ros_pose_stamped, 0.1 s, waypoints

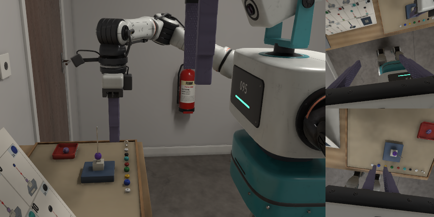R 443 -95 159, 1 -1 -100, 7 -100 1, 23. L 277 126 370, 0 0 -100, 0 -100 0, 128. Base. Camera 361 628 453, -5 -95 -29, -100 5 2
right_pose: {position: {x: 0.4430, y: -0.0946, z: 0.1585}, orientation: {x: 0.999, y: 0.035, z: 0.003, w: 0.004}}
right_gripper: {position: 0.0228}
left_pose: {position: {x: 0.2774, y: 0.1264, z: 0.3705}, orientation: {x: 1.000, y: 0.000, z: -0.001, w: 0.001}}
left_gripper: {position: 0.1280}
base: {forward: 0.0000, left: 0.0000, turn_left: 0.000}

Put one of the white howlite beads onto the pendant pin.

right_pose: {position: {x: 0.4165, y: -0.0641, z: 0.1013}, orientation: {x: 0.999, y: 0.035, z: 0.005, w: 0.002}}
left_pose: {position: {x: 0.2775, y: 0.1260, z: 0.3702}, orientation: {x: 1.000, y: 0.000, z: 0.000, w: 0.001}}
base: {forward: 0.0002, left: 0.0000, turn_left: 0.000}
